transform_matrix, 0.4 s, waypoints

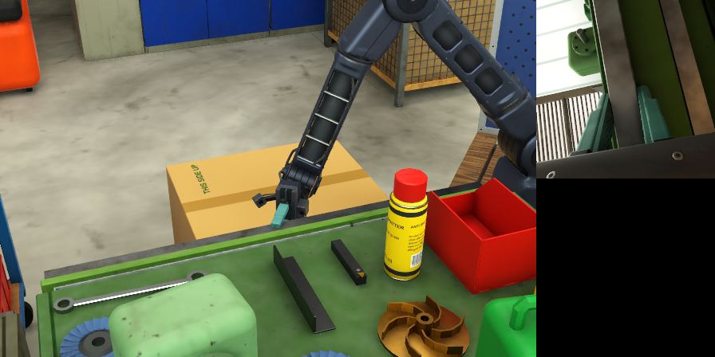R 684 -532 47, 98 18 1, 0 0 -100, 26. Camera 1775 13 911, -76 -39 -52, -45 89 -2
matrix: 0.178 0.004 0.984 0.684 -0.984 0.005 0.178 -0.532 -0.004 -1.000 0.005 0.047; gripper: 0.026

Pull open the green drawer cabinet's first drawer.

matrix: 0.174 0.002 0.985 0.574 -0.985 0.004 0.174 -0.644 -0.004 -1.000 0.003 0.047; gripper: 0.000
